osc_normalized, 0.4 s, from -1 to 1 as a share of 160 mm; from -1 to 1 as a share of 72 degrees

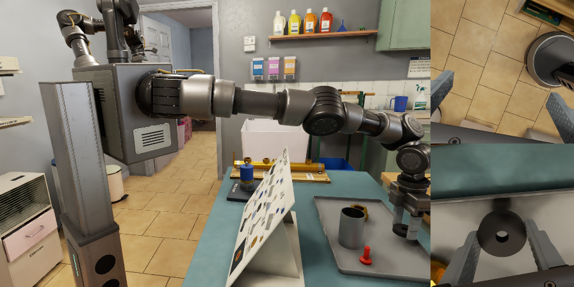R 499 -719 49, 0 0 -100, -72 -69 0, 52. L 378 434 462, 14 -14 -98, -72 -70 0, 110. Base. Camera -309 -820 490, 66 71 -27, 73 -69 -3

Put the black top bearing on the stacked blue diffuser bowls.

[0.058, 0.193, 0.538, 0.000, 0.004, 0.060, 0.13, 0.000, 0.000, 0.000, 0.000, 0.000, 0.000, -1.00, 0.000, 0.000, 0.000]
